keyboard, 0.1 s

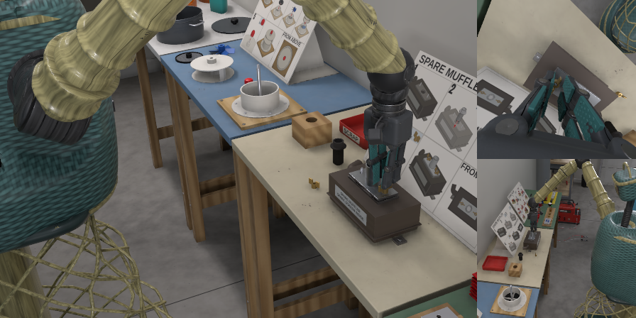R 251 680 1061, 0 100 1, -67 0 74, 17. Base. Camera 812, -4 50 86, 100 7 0

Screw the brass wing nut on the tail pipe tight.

> d1 f1 s1 q12
